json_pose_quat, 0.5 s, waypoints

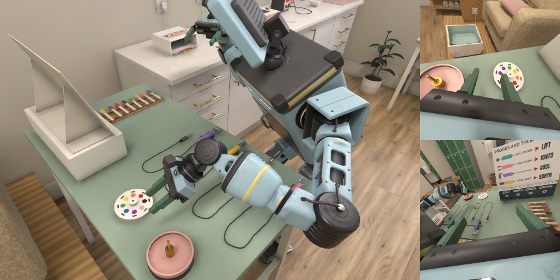R 303 -303 299, 73 62 -29, 64 -77 -5, 110. L 640 258 99, 79 -5 -61, -6 -100 0, 48. Base. Camera 667 742 685, -28 -72 -63, -93 37 0
{"right": {"position": [0.303, -0.303, 0.299], "rotation": [0.221, -0.761, -0.259, -0.552], "gripper": 0.110}, "left": {"position": [0.640, 0.258, 0.099], "rotation": [0.014, 0.897, -0.026, 0.441], "gripper": 0.048}, "base": [0.000, 0.000, 0.000]}

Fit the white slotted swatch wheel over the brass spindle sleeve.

{"right": {"rotation": [0.221, -0.761, -0.260, -0.553]}, "left": {"position": [0.667, 0.188, 0.081], "rotation": [0.039, 0.896, -0.076, 0.435]}}
